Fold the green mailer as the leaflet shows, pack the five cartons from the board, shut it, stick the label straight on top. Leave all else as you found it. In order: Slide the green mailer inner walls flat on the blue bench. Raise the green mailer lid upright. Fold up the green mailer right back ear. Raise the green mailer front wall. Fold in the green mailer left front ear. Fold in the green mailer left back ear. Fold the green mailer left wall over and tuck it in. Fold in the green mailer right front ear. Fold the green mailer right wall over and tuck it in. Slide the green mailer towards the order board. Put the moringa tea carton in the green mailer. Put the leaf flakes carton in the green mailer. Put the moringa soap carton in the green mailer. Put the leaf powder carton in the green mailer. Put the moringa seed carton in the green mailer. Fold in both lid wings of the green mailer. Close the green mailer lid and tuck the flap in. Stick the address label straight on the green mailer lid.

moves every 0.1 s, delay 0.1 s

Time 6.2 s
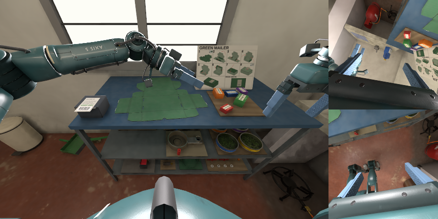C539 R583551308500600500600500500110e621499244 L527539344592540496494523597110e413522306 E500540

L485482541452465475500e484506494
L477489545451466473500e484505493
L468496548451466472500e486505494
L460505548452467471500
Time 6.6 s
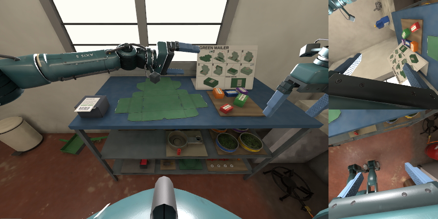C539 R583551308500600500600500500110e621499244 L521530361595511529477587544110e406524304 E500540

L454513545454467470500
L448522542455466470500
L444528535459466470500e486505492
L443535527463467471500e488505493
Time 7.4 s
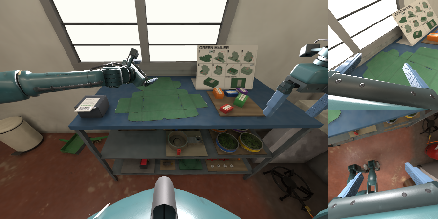C539 R583551308500600500600500500110e621499243 L476552391540525588571552453110e394528297 E500540

L453538493480471482500e492502494
L459533489483473485500e495502496
L465530487485476488500e495501496
L470525486488480490500e494501495
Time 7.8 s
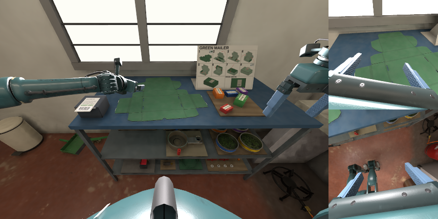C539 R583551308500600500600500500110e621499244 L455569388510547588597515480110e390530294 E500540

L475521487491483493500e495502496
L481516489493486495500e499501499
L488511492495490496500e499500499
L492506495497495498500
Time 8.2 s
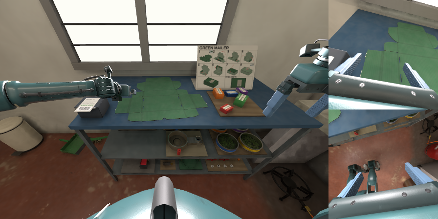C539 R583551308500600500600500500110e621499244 L443578382494559580600502506110e389530293 E500540

L497502498498498499500
hold
hold
hold
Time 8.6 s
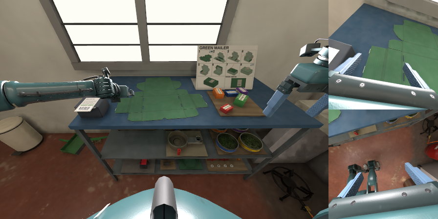C539 R583551308500600500600500500110e621499244 L441580381492562578599500511110e388530293 E500540

hold
R501500500
R503500501501501501500 L500500500
R507500503502503502500
R511501505503505502500e505507493
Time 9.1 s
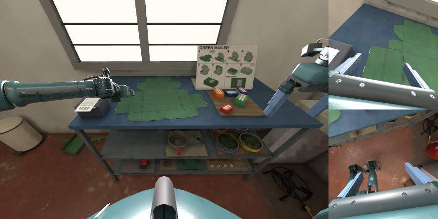C539 R584551309499600501600501499110e622499243 L441580381492562578599500511110e388530293 E500540

R514502506504506503500e506509491
R517502507505507504500e509514489
R520504508506508505500e510519489
R523506510507509506500e511524489
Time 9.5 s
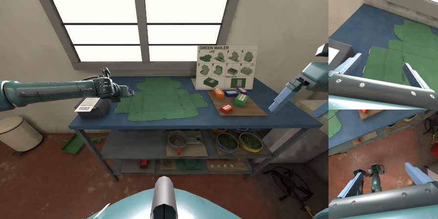C539 R590551311494599508599507489110e624504240 L441580381492562578599500511110e388530293 E500540

R523509512507509507500e511527490
R523512514507509507500e510529493
R521516515507509507500e510534496
R518519518507508508500e509536499
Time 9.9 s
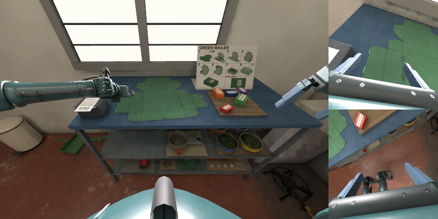C539 R600556317485597520595520477110e629516235 L441580381492562578599500511110e388530293 E500540

R514522521506507508500e507536505
R508524525505506508500e505537511
R501526529505504507500e502538516
R494526532505502506500e500535522 Le500499499
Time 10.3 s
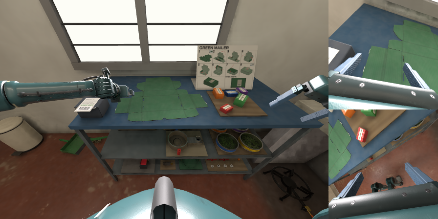C539 R605565327475592531589534470110e632532238 L441580381492562578599500511110e388530293 E500540

R487524536505501505500e497532528
R480520539505499502500e494525532
R473517540505497500500e491520536
R468513541505495499500e488515539
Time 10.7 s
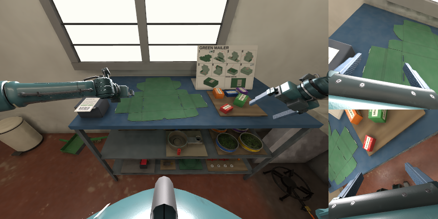C539 R599576343469588537587542473110e631546250 L441580381492562578599500511110e388531293 E500540

R464508541505494497500e485510541
R462503540506494495500e484502539
R461498539507494493500e482494540
R462494535507493492500e481491537
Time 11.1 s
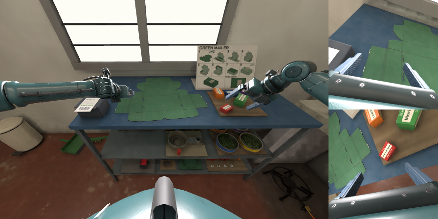C539 R582579361470586541591538485110e625551268 L441580381492562578599500511110e388531293 E500540

R463491532507493490500e480488534
R465489529507493489500e479484532
R468487526507493489500e480482527
R472487523507494489500e481481523
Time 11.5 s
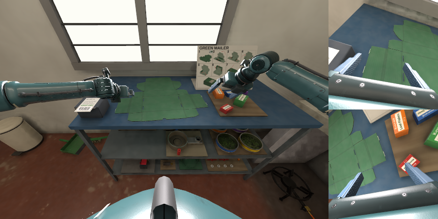C539 R567575375479586547597525498110e616546284 L441580381492562578599500511110e388531293 E500540

R476488519507495489500e483481520
R480488515506495490500e484482515
R484489512505496491500e486482512
R488491510504497493500e489485508
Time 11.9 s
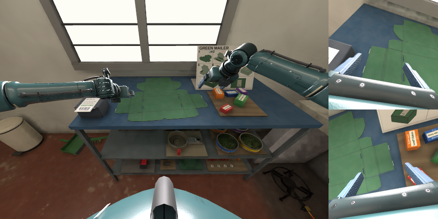C539 R556569383489584553599509508110e607537293 L441580381492562578599500511110e388531293 E500540

R490493507503498494500e492490505
R494495504502499496500e495494503
R497497502502499498500
hold
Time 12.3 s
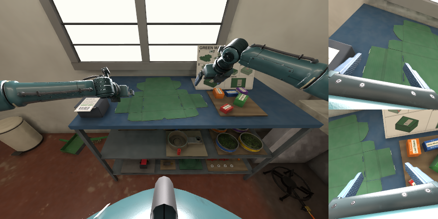C539 R553566385494582557599500510110e603531296 L441580381492562578599500511110e388530293 E500540

R500500500500500500500
R500500500
hold
R500503505501500500460 L499501504500500500460
R498516521506500501460 L497506518501500500460
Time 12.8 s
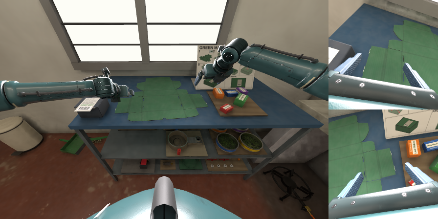C539 R552566386494582557599500511110e603531296 L441580381492562578599500511110e388530293 E500540

R495528538512500501460 L496511533501500500460
R495534545514500501460 L496514539500500501460e520505517
R495534545514499501460 L496515538500500501460e521505516
R495535545513499501460 L496517536501500500460e522510516
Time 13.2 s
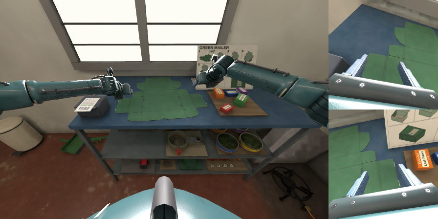C539 R551578402493571570599500510075e598538300 L440585395491561578599501511076e394533297 E500540

R495535543510500501460 L496521533501500500460
R495533538506500501460 L496523529500501500460
R496529533503500500460 L497522524500501500460
R498523524502500500460 L498516517501500500460
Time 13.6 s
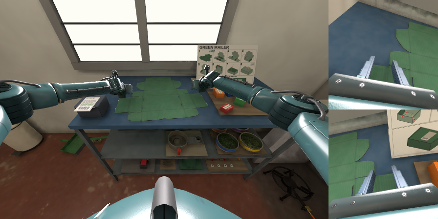C539 R549593420491563577599501511039e584548307 L438594409491561578599500510040e403538304 E500540

R499511511501500500465 L500508507501500500464
L500501501500500500500
hold
hold
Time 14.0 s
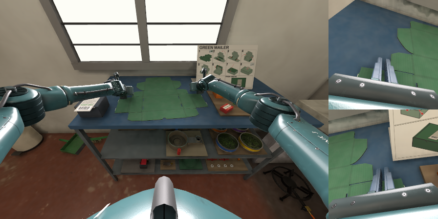C539 R548597424491562578599500511003e574552310 L438597412491561579599500511004e407542306 E500540

hold
R498506500 L500505501
R496512500 L500512502
R495515500e492504501 L500516502
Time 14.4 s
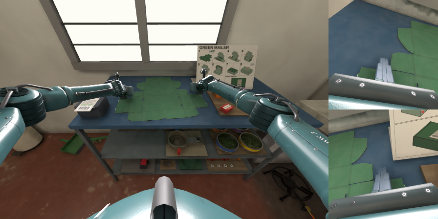C539 R548599424491562578599500511000e573553310 L438598413491561579599500511000e408542306 E500540

R496513500 L500513502
R497507500 L500507501
hold
hold
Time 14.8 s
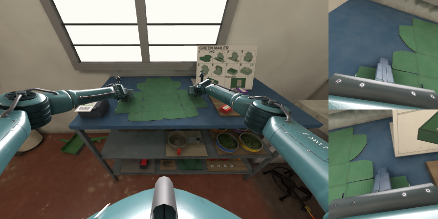C539 R546603425492562578599500510000e570555311 L438602413491561579599500511000e409545307 E500540

R500503494 L501503494
R500502487 L502501487
R501502479499501500500 L502500481499501500500
R501502475 L501500479e484494492
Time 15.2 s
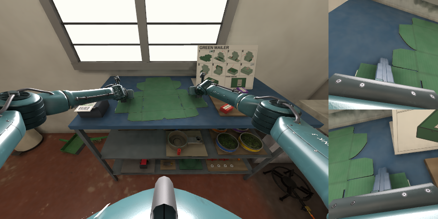C539 R546602421492562578599500510000e575554309 L438602410491561579599500511000e407544306 E500540

R502503471499501500500 L501501477499501500500e483494491
R502504466499502500500 L501502474499502500500e480496488
R502504460499502500500 L501502470500502500500e479498487
R502504458499502500500 L501502468500502500500e479498485
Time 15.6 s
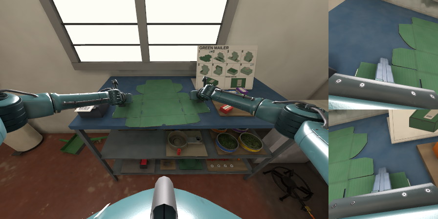C539 R547602408494561579600500508000e589553304 L438601399493561579600500508000e399542301 E500540

R502505458499502500500 L502503467499503500500e480498485
R502505458499502500500 L502503467e481497485
R502505460499502500500 L501503469499502500500
R502505463499502500500e518501484 L501503472
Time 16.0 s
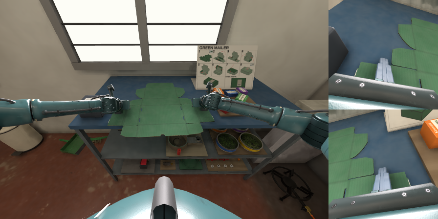C539 R548601390496561579600500505000e602554296 L439601385496560580600500505000e390541295 E500540

R502505467499502500500e514498487 L501503476498502500500
R502505474 L501503480
R501505485498501500500 L500503488
hold
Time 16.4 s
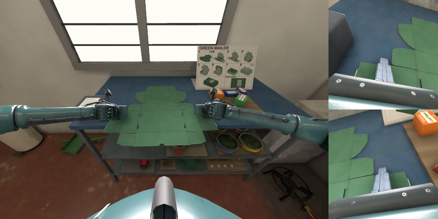C539 R548602378498560580600500503000e608555290 L440602375498561580600500502000e385541290 E500540

hold
R501494504488499500540 L503491499489500500540
R500483509478498502540 L509480495480499499540
R496479511479496508540 L524480486481500499540
